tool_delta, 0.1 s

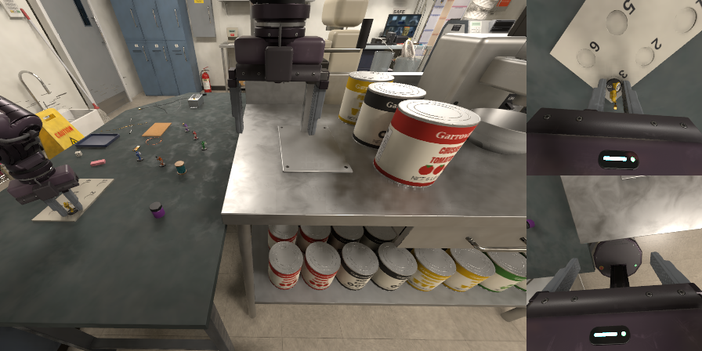R 21 138 302, 0 100 0, 100 0 -5, 110. L -548 419 362, 0 100 0, 77 0 64, 24. Base. Camera 439, 0 63 77, 100 0 0

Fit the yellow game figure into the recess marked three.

R500500500500500500500 L500500502500500500498 B500500500
